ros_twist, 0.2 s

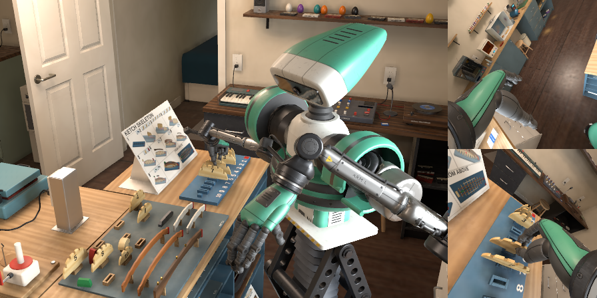R -48 -791 92, -2 -2 -100, -75 -66 3, 2, tips 15 37 124, 23 53 126, 6 54 125, -10 42 56, -22 41 51. L 370 335 486, -1 0 -100, -99 -16 1, 96, tips 15 12 123, 21 -106 124, 4 -106 125, -12 -107 122, -28 -104 102. Base. Camera 772 1052 1074, -38 -82 -42, -91 42 -1

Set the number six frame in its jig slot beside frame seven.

right_twist: {linear: {x: 0.000, y: 0.000, z: -0.029}, angular: {x: 0.00, y: 0.00, z: 0.00}}
right_gripper: {position: 0.000}
right_thumb: {thumb_x: 0.000, thumb_y: 0.000, thumb_z: 0.000}
right_index: {index_x: 0.000, index_y: 0.000, index_z: 0.000}
right_middle: {middle_x: 0.000, middle_y: 0.000, middle_z: 0.000}
right_ring: {ring_x: 0.000, ring_y: 0.000, ring_z: 0.000}
right_little: {little_x: 0.000, little_y: 0.000, little_z: 0.000}
left_twist: {linear: {x: 0.000, y: 0.000, z: 0.000}, angular: {x: 0.00, y: 0.00, z: 0.00}}
left_gripper: {position: 0.096}
left_thumb: {thumb_x: 0.000, thumb_y: 0.000, thumb_z: 0.000}
left_index: {index_x: 0.000, index_y: 0.000, index_z: 0.000}
left_middle: {middle_x: 0.000, middle_y: 0.000, middle_z: 0.000}
left_ring: {ring_x: 0.000, ring_y: 0.000, ring_z: 0.000}
left_little: {little_x: 0.000, little_y: 0.000, little_z: 0.000}
cmd_vel: {linear: {x: 0.000, y: 0.000}, angular: {z: 0.00}}
